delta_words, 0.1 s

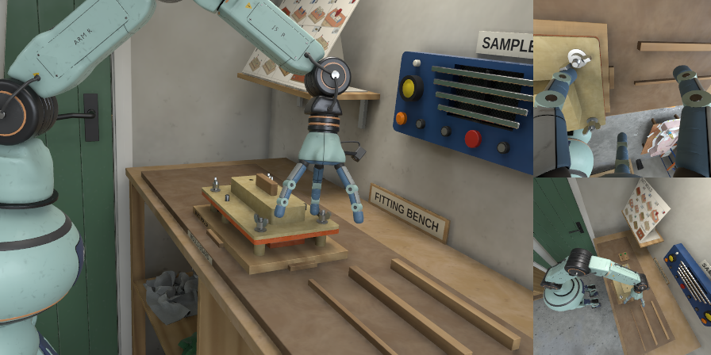R 117 341 931, -1 97 -26, -4 -26 -97, 142, tips 0 -76 149, 71 41 147, -71 41 147. Base. Camera 475, 2 29 96, 100 -6 0

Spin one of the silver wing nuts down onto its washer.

R right 19 away 7 tipaway 0t500493497i500500500m501499500 B500500500
